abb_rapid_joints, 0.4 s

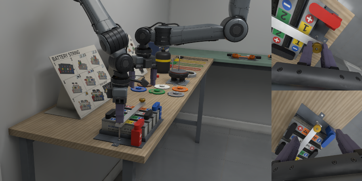R joints 0 1 -108 90 12 -89 -132, -67 120 162, 0 0 -100, 74 -67 0, 94. L joints -56 18 -72 70 51 -20 150, -322 117 96, 1 0 -100, -94 -34 0, 25. Torso joints 767. Base. Camera -1300 -291 516, 90 32 -29, 35 -94 3
T_ROB_R: MoveAbsJ [0.1,1.5,-108.3,90.1,12.1,-88.6,-131.9], vmax, fine, tool0;
T_ROB_R: g_MoveTo 94.0;
T_ROB_L: MoveAbsJ [-55.7,18.4,-71.6,69.9,51.1,-20.4,150.4], vmax, fine, tool0;
T_ROB_L: g_MoveTo 25.2;
Set_torso [767.1];
Set_base [0.0,0.0,0.0];

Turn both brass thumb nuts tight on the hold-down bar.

T_ROB_R: MoveAbsJ [-1.9,0.9,-107.4,83.7,17.0,-83.0,-137.6], vmax, fine, tool0;
T_ROB_R: g_MoveTo 54.0;
T_ROB_L: MoveAbsJ [-55.6,18.4,-71.5,69.8,50.9,-20.6,150.5], vmax, fine, tool0;
T_ROB_L: g_MoveTo 0.1;
Set_base [0.0,-0.1,0.0];
